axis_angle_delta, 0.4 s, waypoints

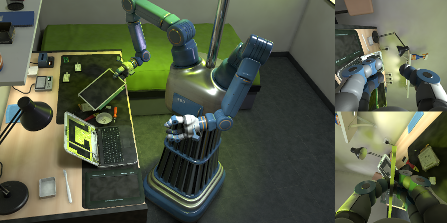R 234 -442 198, 96 -12 -23, -26 -30 -92, 0, tips 0 -9 114, 15 12 116, -15 12 117. L 537 114 370, 66 -73 -20, 12 -16 98, 30, tips 0 27 116, 15 -26 117, -16 -25 117. Camera 1386 570 1324, -65 -37 -67, -56 82 9

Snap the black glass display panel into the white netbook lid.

right position: 10.5 2.0 5.4; rotation: -0.41 -0.09 0.91 24.7; thumb: 0.0 1.9 -1.8; index: 0.0 -1.8 -1.4; middle: 0.0 -1.7 -1.2
left position: 0.0 0.0 0.0; gripper: 3.0; thumb: 0.0 0.0 0.0; index: 0.0 0.0 0.0; middle: 0.0 0.0 0.0
